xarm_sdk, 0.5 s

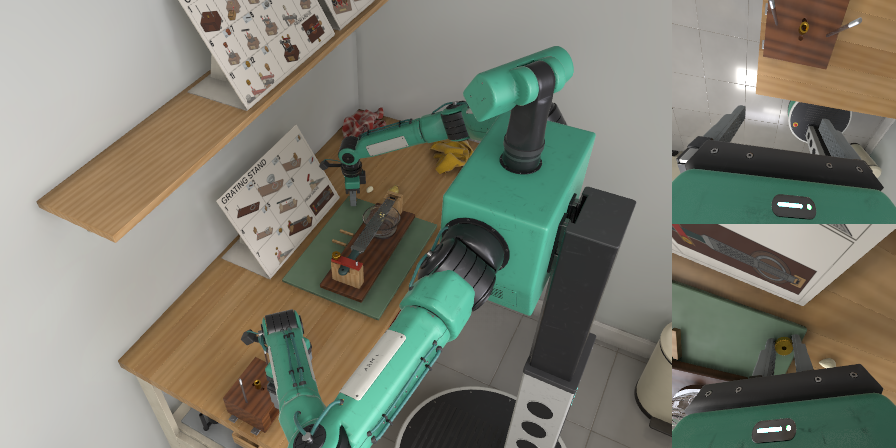R 673 -376 24, 0 0 -100, 53 -85 0, 25. L 378 405 201, -1 0 -100, 1 -100 0, 110. Base. Camera -179 1010 1483, 40 -60 -69, -86 -51 -6
right.set_servo_cartesian([673.2, -376.2, 24.0, 180.0, 0.0, 31.7])
right.set_gripper_position(190)
left.set_servo_cartesian([378.3, 405.5, 201.0, 179.9, 0.5, 0.4])
left.set_gripper_position(850)
base.move(0.0, 0.0, 0.0)

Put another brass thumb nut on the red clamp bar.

right.set_servo_cartesian([659.9, -354.1, 83.9, 180.3, 0.3, 42.9])
right.set_gripper_position(144)
left.set_servo_cartesian([379.1, 405.2, 200.9, 179.9, 0.5, 0.4])
base.move(0.1, 0.1, 0.0)
